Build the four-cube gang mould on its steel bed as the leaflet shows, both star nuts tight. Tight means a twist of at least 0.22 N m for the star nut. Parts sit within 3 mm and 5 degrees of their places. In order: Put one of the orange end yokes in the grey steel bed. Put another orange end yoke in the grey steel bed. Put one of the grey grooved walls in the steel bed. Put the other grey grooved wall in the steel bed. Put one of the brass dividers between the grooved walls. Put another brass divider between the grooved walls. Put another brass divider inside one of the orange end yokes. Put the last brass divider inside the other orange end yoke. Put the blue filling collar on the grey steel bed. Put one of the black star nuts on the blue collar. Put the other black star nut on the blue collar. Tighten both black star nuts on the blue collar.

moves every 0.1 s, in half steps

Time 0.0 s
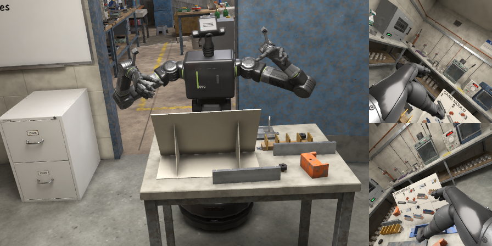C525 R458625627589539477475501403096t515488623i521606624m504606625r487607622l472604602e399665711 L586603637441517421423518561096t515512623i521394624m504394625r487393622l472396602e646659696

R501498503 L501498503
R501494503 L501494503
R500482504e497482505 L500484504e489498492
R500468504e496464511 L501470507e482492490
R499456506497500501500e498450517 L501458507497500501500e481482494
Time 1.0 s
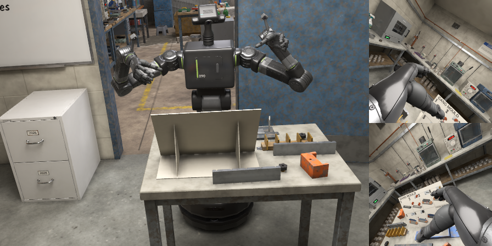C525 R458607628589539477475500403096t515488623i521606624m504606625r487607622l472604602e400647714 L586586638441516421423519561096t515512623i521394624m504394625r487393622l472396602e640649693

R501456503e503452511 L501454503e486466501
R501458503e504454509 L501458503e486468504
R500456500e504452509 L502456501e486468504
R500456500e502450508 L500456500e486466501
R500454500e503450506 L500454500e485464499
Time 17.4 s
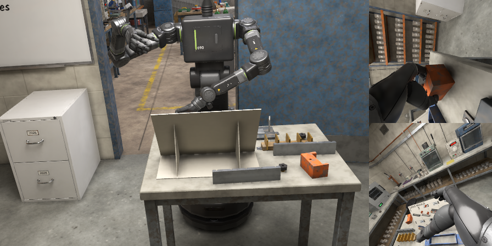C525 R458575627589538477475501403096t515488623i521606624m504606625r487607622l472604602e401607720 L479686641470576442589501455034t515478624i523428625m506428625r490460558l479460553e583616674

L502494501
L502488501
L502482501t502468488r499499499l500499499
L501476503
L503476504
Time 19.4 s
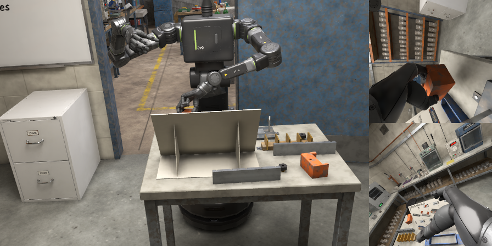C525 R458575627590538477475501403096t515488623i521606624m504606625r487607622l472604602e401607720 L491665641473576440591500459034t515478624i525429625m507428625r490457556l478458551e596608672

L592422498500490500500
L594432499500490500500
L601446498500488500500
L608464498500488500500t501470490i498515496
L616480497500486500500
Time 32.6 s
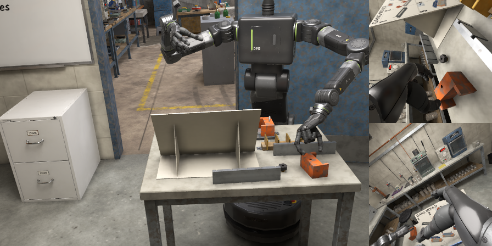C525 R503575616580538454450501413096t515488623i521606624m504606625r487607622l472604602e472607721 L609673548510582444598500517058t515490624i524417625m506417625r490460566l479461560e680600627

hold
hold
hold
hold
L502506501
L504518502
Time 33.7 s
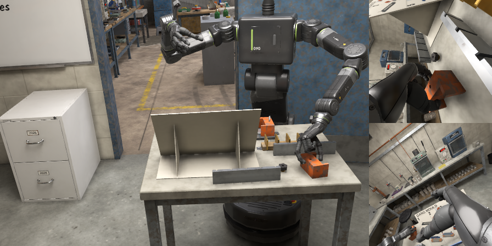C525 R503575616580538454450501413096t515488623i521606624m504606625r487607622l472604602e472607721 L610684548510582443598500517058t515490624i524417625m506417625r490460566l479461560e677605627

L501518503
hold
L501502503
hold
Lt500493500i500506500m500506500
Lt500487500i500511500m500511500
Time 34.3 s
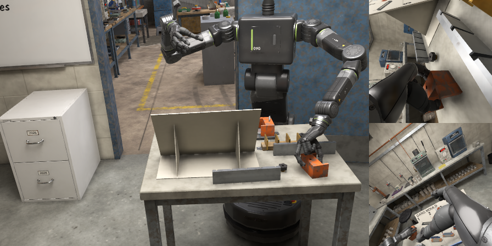C525 R503575616580538454450501413096t515488623i521606624m504606625r487607622l472604602e472607721 L610686548510582444598500518055t515488624i524419625m506418625r490460566l479461560e676607627

Lt500487500i500512500m500512500
Lt500494500i500507500
Lt500493499m500503499r500500499l500500499
Lt501480495i499508498m499508497r500500497l500500498
Lt503468490i498514496m499513495l501500497
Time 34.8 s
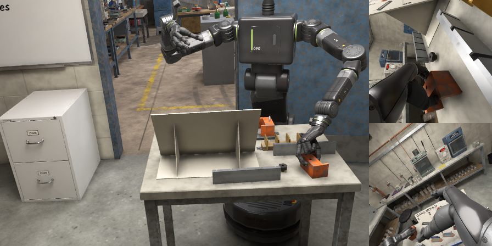C525 R503575616580538454450501413096t515488623i521606624m504606625r487607622l472604602e472607721 L610686548510582444598500517035t515478624i524428625m506428625r490460564l479461558e676607627

Lt503469490i498515496m499514495r500500497
Lt503467489i498518495m500517494r500500497l501499497
Lr500500497
Lr500500497l500500498
Lr500500497l500500498
hold
L501496503r500499498l500499498
L501494503
L501488503
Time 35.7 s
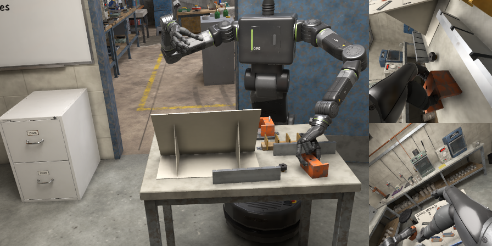C525 R503575616580538454450501413096t515488623i521606624m504606625r487607622l472604602e472607721 L610686548510582444598500518034t515478624i523428625m507428625r490459558l479460552e676607627

L501476503r499499499l500499499
L498462504
L491448516
L483440536r500499499
L469436561500502500500
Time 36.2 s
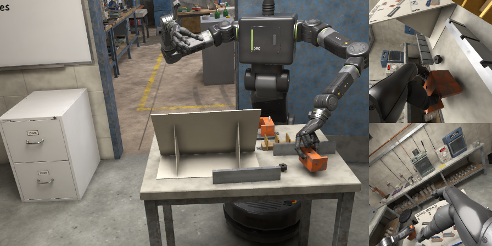C525 R503575616580538454450501413096t515488623i521606624m504606625r487607622l472604602e472607721 L608678551510582444598500517034t516478624i524428625m507429625r490458557l478459551e680603627

L461436576500504500500
L454438589
L453440591500504500500e516488504
L451442594e504490500
L452442592500504500500e499488497
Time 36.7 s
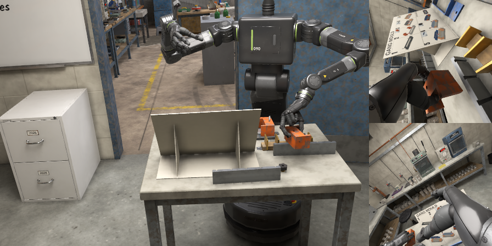C525 R503575616580538454450501413096t515488623i521606624m504606625r487607622l472604602e472607721 L597663572508582443599500515034t517478624i524428625m507429625r490458556l478459551e687601630

L449444593500504500500
L447446592500504500500
L440454590502504501500
L434468587501504498500
L425482582501506498500
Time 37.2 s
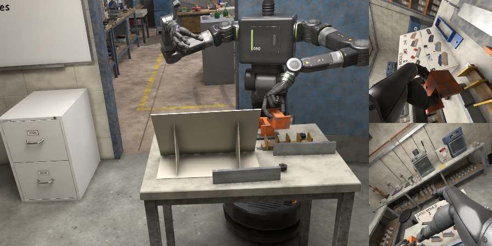C525 R503575616580538454450501413096t515488623i521606624m504606625r487607622l472604602e472607721 L583652594507582443599500511034t517478624i524428625m507429625r490458556l478459551e681601627

L418490583t500467488m499515495r500499499e423512478
L417494582500504500500e415512481
L417494582500506500500e407514486
L417496580500506500500e405518491
L417494578499506502500e399516497
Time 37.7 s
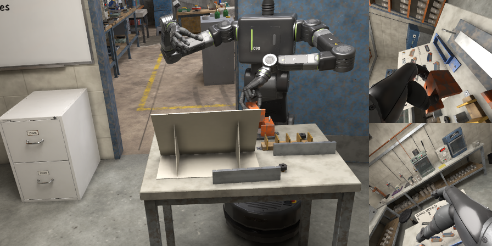C525 R503575616580538454450501413096t515488623i521606624m504606625r487607622l472604602e472607721 L561652614504582443600499507034t516478624i524428625m506428625r490457556l478459551e659605623

L414496574e396514503
L413496568500506500500e395508509
L407496558e394506515
L402496547500506500500e396504523
L397498539499506502500e398500529
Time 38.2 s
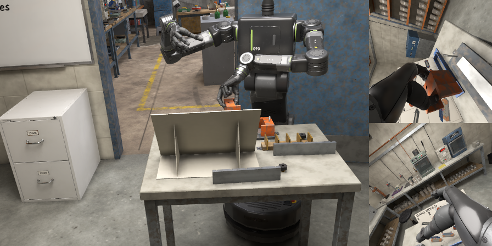C525 R502575616580538454450501413096t515488623i521606624m504606625r487607622l472604602e472607721 L537652630502582443600499503034t516478624i524428625m506428625r490457556l478459551e632608626

L396498537501506503500
L403502531502506501500
L414504528
L441514520499504502500
L465522515
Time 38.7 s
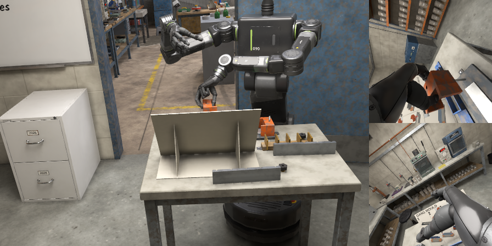C525 R502575616580538454450501413096t515488623i521606624m504606625r487607622l472604602e472607721 L513655638500583444600499499034t516477624i524428625m506428625r490457556l478459551e611609636

L489522503
L499514502
L504506500e499514506
hold
hold
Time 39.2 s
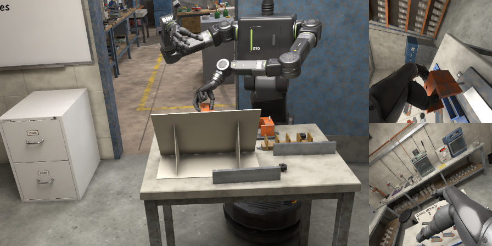C525 R503575616580538454450501413096t515488623i521606624m504606625r487607622l472604602e472607721 L511660638499582443600500498034t516478624i524428625m506428625r490457556l478459551e610613638

hold
hold
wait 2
L506492501
hold
hold
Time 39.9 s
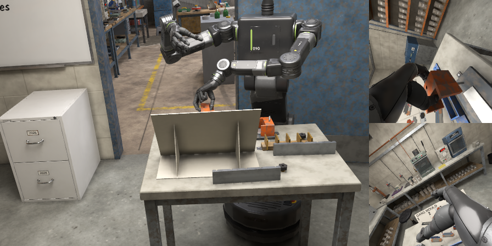C525 R502575616580538454450501413096t515488623i521606624m504606625r487607622l472604602e472607721 L511659638499582443600500498034t516478624i524428625m506428625r490457556l478459551e611613637

hold
L503496504499500497500t500467488
L504500505
L504504505499502497500
L504506502
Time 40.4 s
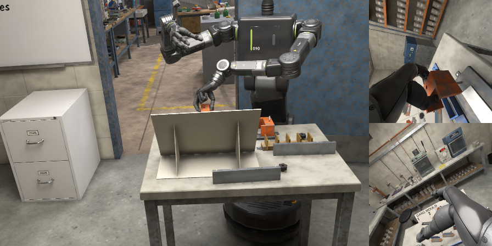C525 R502575616580538454450501413096t515488623i521606624m504606625r487607622l472604602e472607721 L512661638500582443600498497034t515477624i524428625m506428625r490457556l478459551e610613638

L504506502498500499500
L504506502t500468489i499517496
L503506504
L504504502e499516506
L504500502
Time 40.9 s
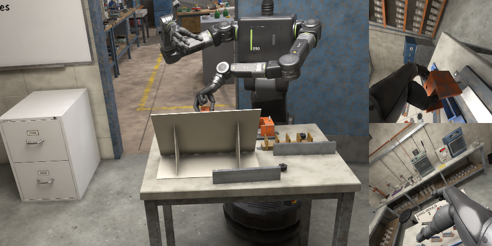C525 R502575616580538454450501413096t515488623i521606624m504606625r487607622l472604602e472607721 L512664638500582443600498498034t515477624i525428625m507428625r490457556l478459551e610615639

Lt501470490i498516496
L504494502
Lt501471490i498515496m499515495
hold
L504498502t500472491m499514495
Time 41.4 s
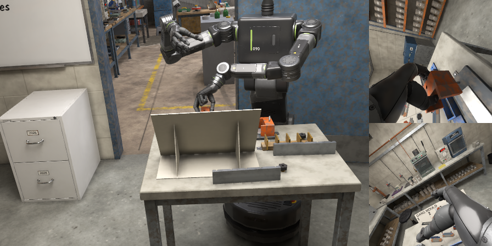C525 R502575616580538454450501413096t515488623i521606624m504606625r487607622l472604602e472607721 L512664638500582443600498498034t515477624i525428625m507428625r490457556l478459551e610616639

L504504502
L504514502
L503522504
L503528504499498502500
L504530502t501471491e503538520
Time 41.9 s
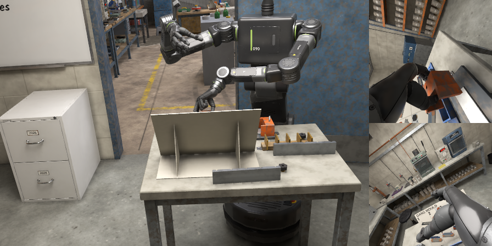C525 R502575616580538454450501413096t515488623i521606624m504606625r487607622l472604602e472607721 L512670638500582442600499499035t515478624i525428625m507428625r490457556l478459551e610619640

L504530502e505542521
L505532503e502532517
L504530502499498502500e500520513
L504526502e498514512
L504522502e497512510
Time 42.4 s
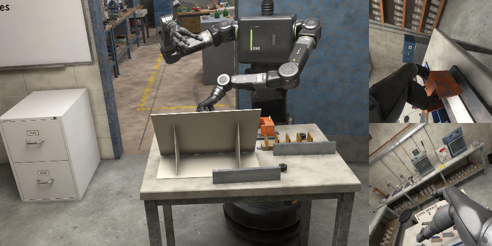C525 R502575616580538454450501413096t515488623i521606624m504606625r487607622l472604602e472607721 L512679638500582442600499499035t515478624i525428625m507428625r490457556l478459551e612627644

L503516504e496508507
L503508504e497504505
L504504502e497502505
Le496500503
Lt502470490i497515496m499515495
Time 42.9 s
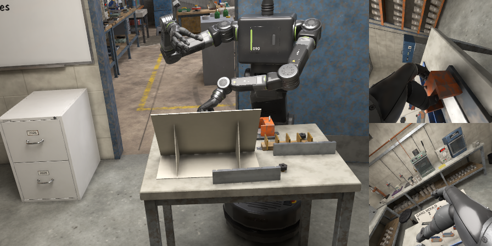C525 R502575616580538454450501413096t515488623i521606624m504606625r487607622l472604602e472607721 L512682638500582442600500499035t515478624i525428625m507428625r490457556l478459551e612629645

hold
hold
L504498502t501477493i499512497m500511496
Lt500492498i500504499m500504499
Lt500501500i500499500m500499500
Lt500501500i500499500m500499500
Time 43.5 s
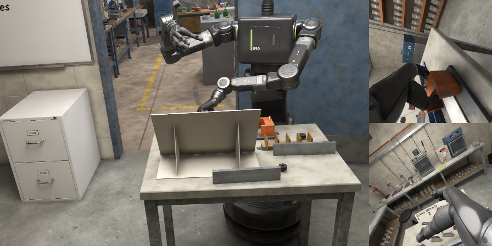C525 R503575616580538454450501413096t515488623i521606624m504606625r487607622l472604602e472607721 L512682638500582442600500499038t515479624i524426625m506426626r490457556l478459551e611629645

Lt500502500i500499500m500499500
Lt500502500i500498500m500498500
Lt500506500i500495500m500495500r500501501l500501501
Lt500506500i500494500m500494500r500501502l501502503
Li500497500m500497500r500500505l500502505
Lr500501504
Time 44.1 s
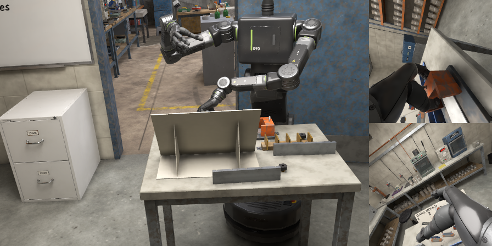C525 R503575616580538454450501413096t515488623i521606624m504606625r487607622l472604602e472607721 L512682638500582442600499499051t515486624i524420625m507420626r490458558l479461554e611629645

Lr500501506l500500502
L502488501r500501506l501500502
L503478499r500501506
L503460499t500499500l500500502
L502446501r500500501l500500502
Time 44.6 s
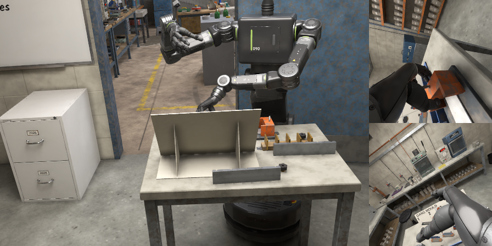C525 R502575616580538454450501413096t515488623i521606624m504606625r487607622l472604602e472607721 L512678638500582442600499499051t515486624i524420626m507420626r490460567l479461558e612627644

L502438501
L504442502r500500499
L504454502
L502466501e495480493
L503482499e496486495
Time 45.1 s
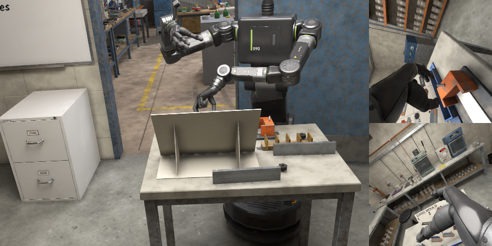C525 R503575616580538454450501413096t515488623i521606624m504606625r487607622l472604602e472607721 L512666638500582442600499499050t515486624i524420626m507420626r490460566l478461559e611622641

hold
hold
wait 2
Ri501500500r500492501l500499501
Ri502500500m501500500r500462496l502480507
Rm502500500r502438471l505448498
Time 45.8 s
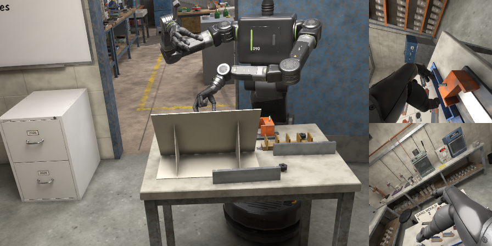C525 R503575616580538454450501413096t515488623i523605624m505606625r487578620l473590608e472607721 L512665638500582442600499499050t515486624i524420626m507420626r490460566l478461559e611621641

Ri502500500m502500500r503449450l507439471
Rr503477453l505462452
Rl502489465
Rr500500492l500501484
hold
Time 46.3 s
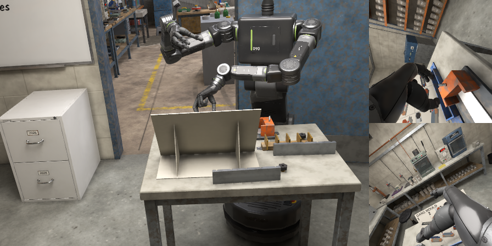C525 R503575616580538454450501413096t515488623i524605624m506606625r490540567l479539561e472607721 L512665638500582442600499499050t515486624i524420626m507420626r490460566l478461559e611621641

Rr500500499
R507494504500500496500l500500499
R511490506500498491500
R516486509501498482500e498498508
R522480510503496474500e495494513
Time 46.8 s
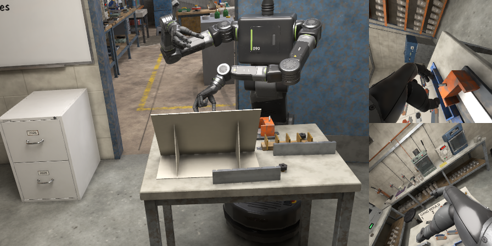C525 R505573617584531455451506413096t515488623i524605624m506606625r490540566l478539560e472607721 L512665638500582442600499499050t515486624i524420626m507420626r490460566l478461559e611621641

R525474513502494467500e493492517
R526470519504494459500e494494515
R527464522506494451500e494496519
R526458523510492444500e494494524
R522456526512490436500e493492526
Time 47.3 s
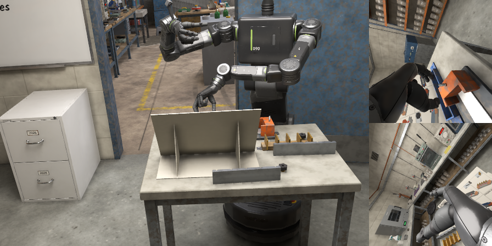C525 R511563622592496461464529411096t515488623i524605624m506606625r490540566l478539560e470605726 L512665638500582442600499499050t515486624i524420626m507420626r490460566l478461559e611621641

R518454526516490429500e493494530
R511452526522490423500e493492530
R502448526525490416500e492490535
R494450524528488411500e493488533
R482458520533488406500e494488536
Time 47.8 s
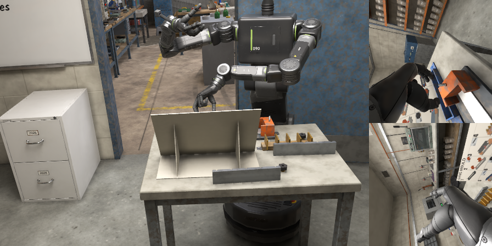C525 R510549628571441462506560420096t515488623i524605624m506606625r490540566l478539560e468602734 L512665638500582442600499499050t515486624i524420626m507420626r490460566l478461559e611621641

R471464516538488400500e494486540
R460474510541488395500e496490537
R453486506543488391500e497490539
R447500501547488389500e498488538
R442516498550490388500e498482542
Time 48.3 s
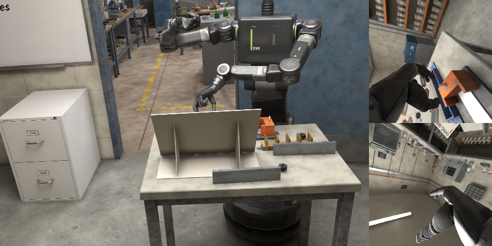C525 R495545629505423437570548447096t515488623i524605624m506606625r490540566l478539560e467598743 L512665638500582442600499499050t515486624i524420626m507420626r490460566l478461559e611621641

R442534498549492385500e499484543
R442550498549494385500
R447564501548496387500
R454576505548498387500
R465586510549502390500
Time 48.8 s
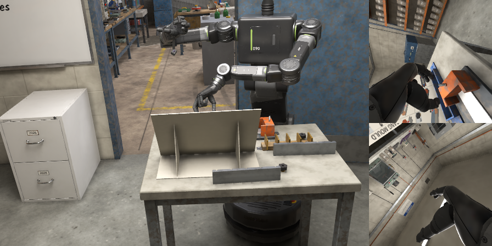C525 R478564628455482413589481458096t515488623i524605624m506606625r490540566l478539560e467594753 L512665638500582442600499499050t515486624i524420626m507420626r490460566l478461559e611621641

R473592517548506392500
R482592524545508397500
R491594529542512402500
R497590535542514407500
R507584538538516414500
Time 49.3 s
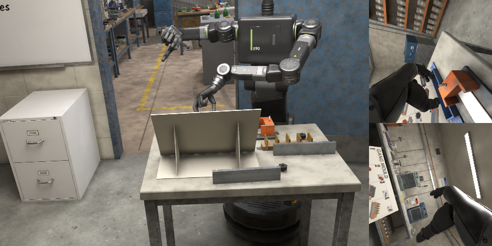C525 R475591635464555424545439435096t515488623i524605624m506606625r490540566l478539560e469590762 L512665638500582442600499499050t515486624i524420626m507420626r490460566l478461559e611621641

R514578542537516420500
R519570540535516428500
R520558538532516438500
R521550537528516445500
R520540534523514453500
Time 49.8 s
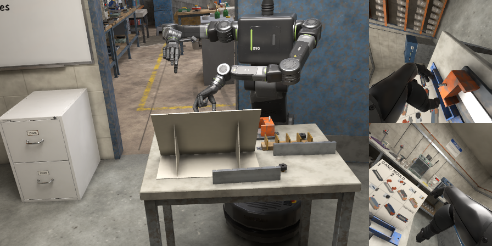C525 R480609646497585447498447415096t515488623i524605624m506606625r490540566l478539560e471587768 L512665638500582442600499499050t515486624i524420626m507420626r490460566l478461559e611621641

R519530528520512463500
R515524522515510472500
R515516515511506479500
R509508509507504488500
hold
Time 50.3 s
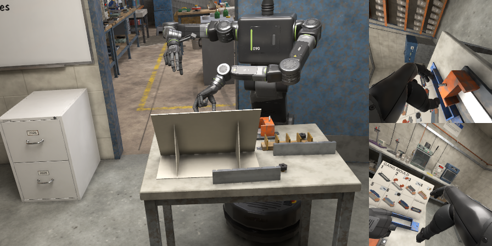C525 R483614650512589456483458411096t515488623i524605624m506606625r490540566l478539560e471585771 L512665638500582442600499499050t515486624i524420626m507420626r490460566l478461559e611621641

R504498502
R504498500
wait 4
R504496500
R507494499
hold
hold
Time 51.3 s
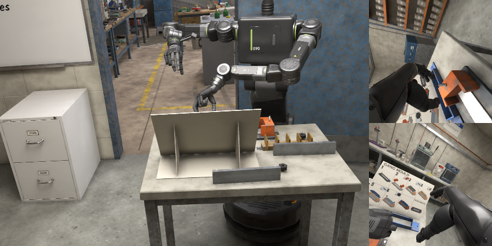C525 R483613650511589456483458411096t515488623i524605624m506606625r490540566l478539560e471585771 L512665638500582442600499499050t515486624i524420626m507420626r490460566l478461559e611621641

R502498501
hold
Rt500505501i500491501m500494500 L508498498502498501500t500495500i500505500m500506499
Rt500511501i500486501m500489500 L521496491504492500500
Rt500511501i500487500m500488500 L543494480509486500500t500495500i500505500m500505500
Rt500512500i500489500m500488500 L566494467515478501500t500501500i500501500m499500500
R512502495502500501500t500512500i500488500m500488500 L582494458519470503500t500492499i499505499m500504499r500500499
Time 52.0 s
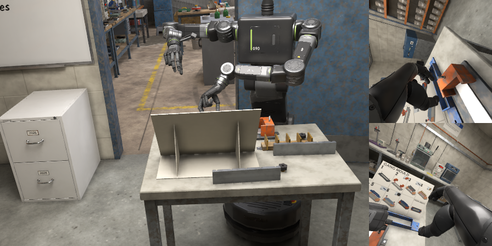C525 R483614651511589456483458411074t515501624i524589625m506592625r490540566l478539560e471585771 L519665635505585448600500509040t515481624i524426626m506426625r490460566l478461559e617622638

R523508487t500512500i500488500m500488500 L591494454520466504500t500499500i500502500m500502500r499500500e567508473
R544520474504498500500t500512500i500488500m500488500 L595492451520466504500t500494499i500504499m500503499
R565532460507498499500t500511500i500495500m500488500 L598494451520466504500t500501500i500499500m500499500
R582542449510498499500t500509500i500496500m500495500e481546417 L595496451519466506500
R592546443510496499500t500503500m500496500e488550398 L597496452520464509500m500499501r501500500
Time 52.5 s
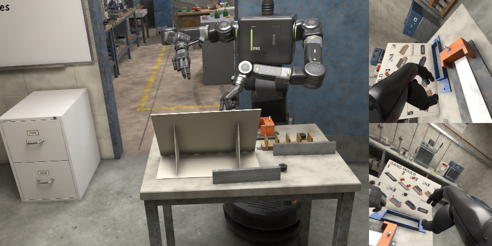C525 R495620643513591461484463409040t515519624i524574625m506574625r490540566l478539560e468593758 L544664623513593467593500538034t515477624i524428625m506428624r489460566l478461559e637625632

R595544443511496501500t500499500i500499500m500499500e494558394 L597496452520466509500
R597548443512498500500t500506499i499496499m500495499r500500499l501500499e505562387 L598498453519466508500
R597548443510498499500t500502500i500499500m500499500 L599496452517466511500
R595550443509496500500t500505499i500497499m500497499 L598498453517466514500
R594548444509496500500t500499500i500501500m500501500 L598496453517466514500
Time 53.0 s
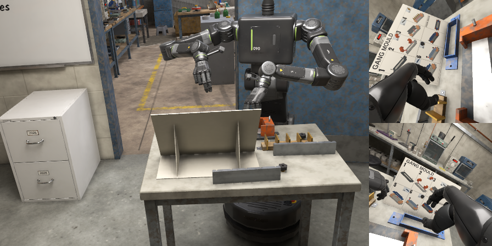C525 R519633628514594470487472405033t515523624i524571625m506571625r490540566l479539559e470608730 L568664611511599486577501564035t515478624i523428625m506428625r490460566l479461559e661627632

R595546443510498499500r500500501 L598496453516466513500e591492513
R594548444512498500500i500502501 L600498454515466515500e591490518
R595548443511496501500 L600498454514466517500e591490525
R594546444509496500500 L599500456513466518500e588490530
R594546444509498500500 L599500456511466517500e587484534
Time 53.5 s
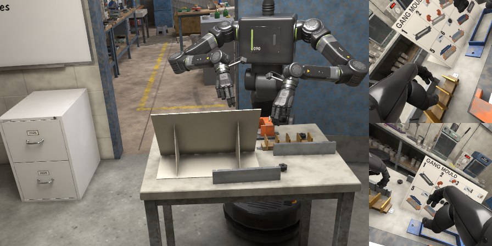C525 R543646613515597480489481402035t515522624i524572626m506572625r490540566l479539559e484619704 L593664600498600501554500584035t515478624i523428625m506428625r490460566l479461559e684625637

R593548446509498500500 L599508456510466519500e582484538
R594548444510498499500 L599512456508466518500e577482542
R591548445510498499500 L598520458507466520500e572482544
R591548442510496499500 L598524458506466522500
R590548444509496500500 L597528460505466521500
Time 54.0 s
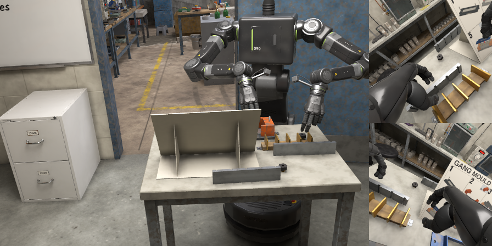C525 R567659599516598490492491401035t515522624i524572626m506572625r490540566l479539559e505624684 L617668589479598506527500596035t515478624i523428625m506428625r490460566l479461559e704621648

R591548445507496499500e598502442 L592526461504468518500
R589548446507498499500 L576522469503472515500
R583544447508498498500 L553514479500480512500
R571536457508498498500e592480461 L529506489499488506500
R549526470e563468468 L511502497
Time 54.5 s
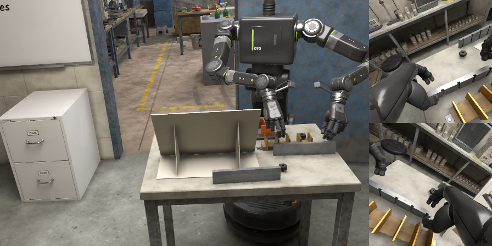C525 R590672586517599499495500400035t515522624i524572626m506572625r490540566l479539559e530623671 L634673581466594502506500600035t515478624i523428625m506428625r490460566l479461559e712617655

R524512481500500500500e538474480
R508504493e518490492 L498498504500500500500
hold
hold
hold
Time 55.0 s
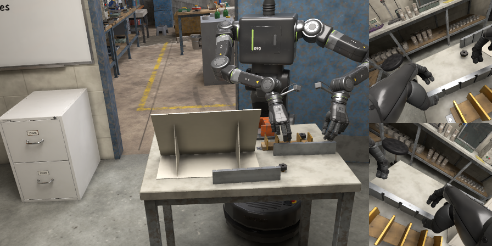C525 R594674583517599499495500400035t515522624i524572626m506572625r490540566l479539559e535619669 L635673581466594502505500600035t515478624i523428625m506428625r490460566l479461559e712617655

hold
hold
R496498503 L496498503
R494498503 L494498503
hold
hold
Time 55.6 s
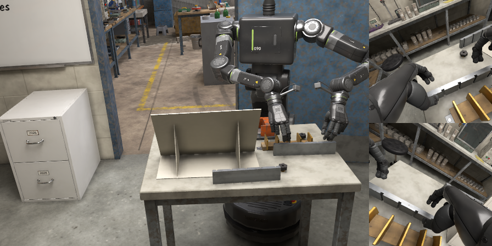C525 R593674583517599499495500400035t515522624i524572626m506572625r490540566l479539559e534620669 L634674581466594502505500600035t515478624i523428625m506428625r490460566l479461559e712618655

hold
R501506503 L498506504
R501516503e505496498 L498516504
R501526503e506494497 L496528503
R499530502e510500499 L497534501
R499536502 L496536503
